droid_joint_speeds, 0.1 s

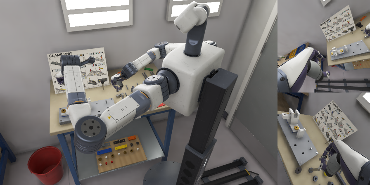R joints 70 9 -91 104 31 -93 93, 491 76 173, 3 0 -100, 100 0 3, 0, tips 18 35 106, 19 55 108, 7 45 63, -10 42 56, -21 42 51. L joints 72 93 -54 121 88 -70 20, 450 400 389, 0 0 -100, -98 18 0, 25, tips 15 -19 125, 15 -75 125, 7 -43 74, -10 -40 66, -22 -39 60. Torso joints 835. Base. Camera -319 777 1015, 51 -58 -63, -74 -67 2

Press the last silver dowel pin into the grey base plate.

[-0.07, -0.49, -0.11, -0.82, -0.11, 0.32, -0.09, 1.00, 0.000, 0.000, 0.000, 0.000, 0.000, 0.000, 0.000, 0.000, 0.000, 0.000, 0.000, 0.000, 0.000, 0.000, 0.000, 0.03, -0.03, 0.04, -0.02, 0.02, -0.07, -0.01, 0.73, 0.000, 0.000, 0.000, 0.000, 0.000, 0.000, 0.000, 0.000, 0.000, 0.000, 0.000, 0.000, 0.000, 0.000, 0.000, -0.020, 0.000, 0.000, 0.00]
